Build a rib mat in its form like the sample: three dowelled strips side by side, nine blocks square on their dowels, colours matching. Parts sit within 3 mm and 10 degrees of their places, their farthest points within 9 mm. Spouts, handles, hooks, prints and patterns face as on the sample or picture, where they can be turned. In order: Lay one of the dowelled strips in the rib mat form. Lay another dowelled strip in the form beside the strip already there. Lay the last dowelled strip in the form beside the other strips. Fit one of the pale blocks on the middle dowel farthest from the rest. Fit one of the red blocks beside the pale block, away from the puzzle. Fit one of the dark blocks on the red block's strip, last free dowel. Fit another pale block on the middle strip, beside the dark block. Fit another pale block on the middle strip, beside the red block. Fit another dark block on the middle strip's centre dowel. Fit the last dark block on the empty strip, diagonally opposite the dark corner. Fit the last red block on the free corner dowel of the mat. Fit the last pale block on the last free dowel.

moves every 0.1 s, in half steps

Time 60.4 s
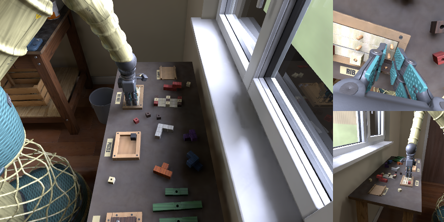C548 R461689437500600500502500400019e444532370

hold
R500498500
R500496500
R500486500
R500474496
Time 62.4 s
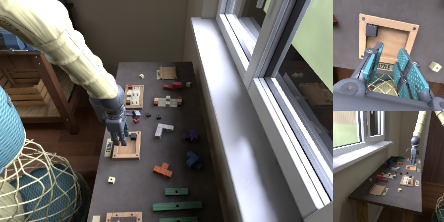C548 R457678370500600501490501401031e432514320

R495500396498504500500e474490433
R495502396498506500500e475494435
R497508400498506500500e477498439
R497516410498506500500e486502459
R498520426e497504478
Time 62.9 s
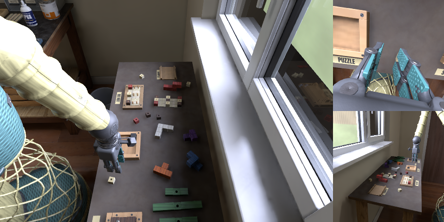C548 R455680343499600501485501401031e426514301

R500520454e506504498
R501518476e511504511
R501510490498502498500e509502514
Re503498510
R498498500498500500500
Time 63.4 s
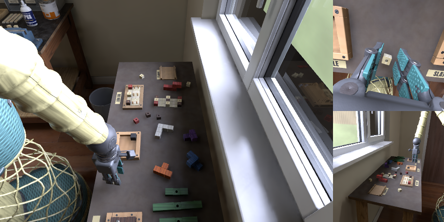C548 R455684336500600501484501401031e427514301

hold
hold
R500510500500502500500
R498518498500504500500
R498526500500506500500
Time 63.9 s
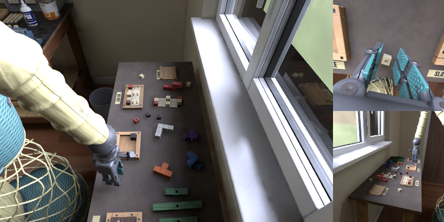C548 R455686336500600500482500402031e429515304

R498530500
R498528500500502500500
R500520500
R500510500
hold
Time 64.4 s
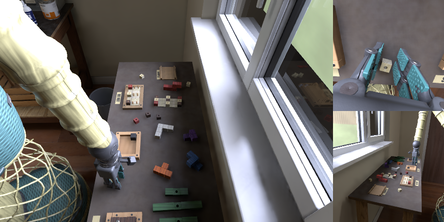C548 R455692336500600500481500402031e435518314

hold
R500498502500500500469
hold
hold
R498500500
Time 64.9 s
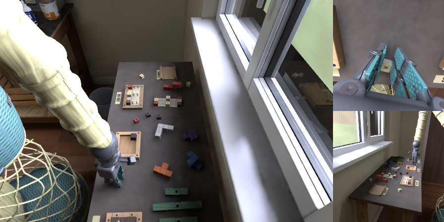C548 R455692336500600500481500402019e435517314

hold
hold
R500500500
hold
hold
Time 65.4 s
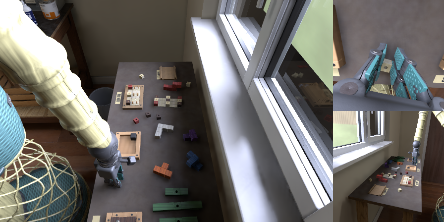C548 R455692336500600500481500402019e435518314

R500486502
R500470504e472486457
R501452520e459480444
R502442542500498500500e458480454
R505452566500496500500e477486487
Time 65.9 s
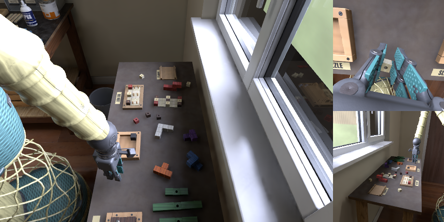C548 R455683340500600500481500402019e427513305

R508470582500494500500e501496518
R511486586500494500500e516504539
R511494588502494500500e520506545
R509496588502494500500e523510549
R509498590e525512553
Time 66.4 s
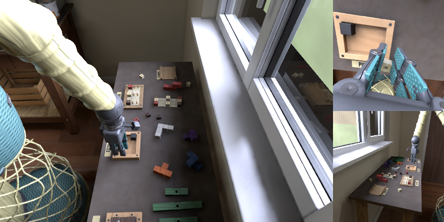C548 R458678363500600499486499401019e430513316

R509500596502494500500
R511500604502494500500
R510500606502494500500
R510500606502492500500e525522559
R512500606502492500500e527524557
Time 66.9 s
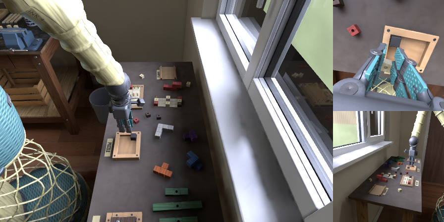C548 R461678391500600499492499400019e436517334

R511502604502494500500e523526559
R512502606502494500500
R510500608502494500500
R510502608502494500500
R511506602500494500500e521532561
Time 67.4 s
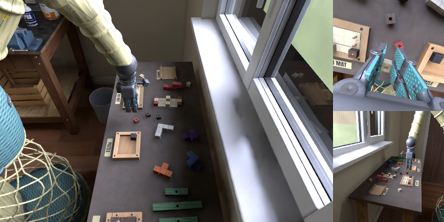C548 R464678419500600500498500400019e441524351

R511510592500494500500
R510516576502496500500
R505516552502496500500
R502512530
R503506514
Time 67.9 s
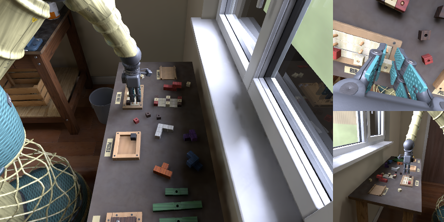C548 R466682437500600499502499400019e445531364

hold
hold
hold
R500504498
R500508500
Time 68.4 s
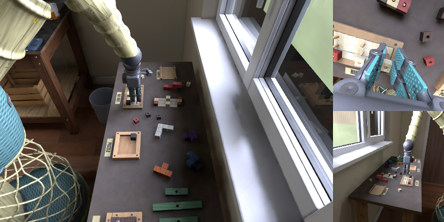C548 R467683437500600500502500400019e445531364

R498510500
R498510500
R500510500
R500510500
R500510500
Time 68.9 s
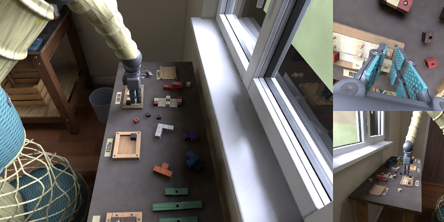C548 R466685437500600500502500400019e446533366

R500514500
R500514500
R500516500
R500518500
R500520500
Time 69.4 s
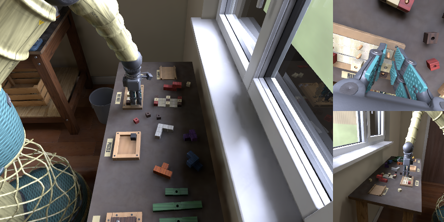C548 R466687437499600500502500400019e447534367

R500520500
R500520500e505510510
R500518500
hold
hold
R500506500
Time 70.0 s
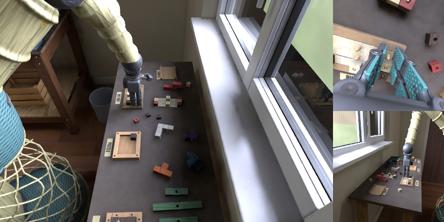C548 R466689437499600500502500400019e448535367

R500500500
hold
R500500500500500498510
R500500500500500500509
hold
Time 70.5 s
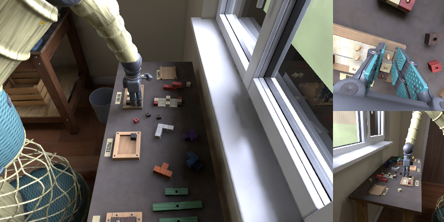C548 R466689437500600500502500400029e447535368

hold
R498496502
R498486502
R500472504500502500500
R503458526500510500500
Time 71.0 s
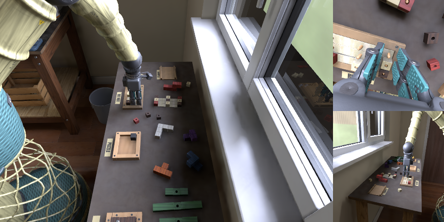C548 R466686438500600500501500400029e446533366

R505454552500520500500
R506466572500526500500e482500537
R506484580500530500500e487512551
R508494582500530500500e487518563
R508496584500530500503e485520565
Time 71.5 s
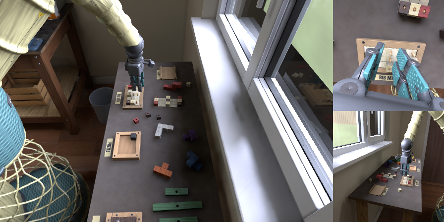C548 R469679456500600500478500403029e442534377

R506498584500532500503e483522565
R506502584502532500500e481526565
R509504588502532498500e482530569
R509508594500534500500
R509516588500532500500
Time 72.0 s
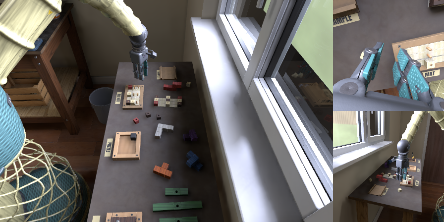C548 R471679479500600499449499414032e437542396

R506524572502526500500
R504524544502518498500
R503518524502510498500
R503510510
hold
